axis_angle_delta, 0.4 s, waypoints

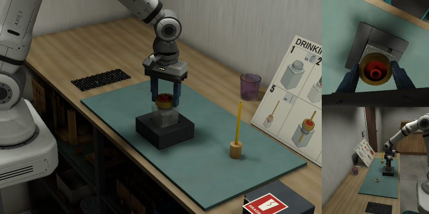R 470 -167 129, 0 0 -100, -55 84 0, 57. Camera -199 -1334 853, 43 76 -49, 88 -48 2

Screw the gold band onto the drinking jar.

position: -0.1 0.0 -0.3; rotation: -0.01 0.01 -1.00 41.1; gripper: 4.7
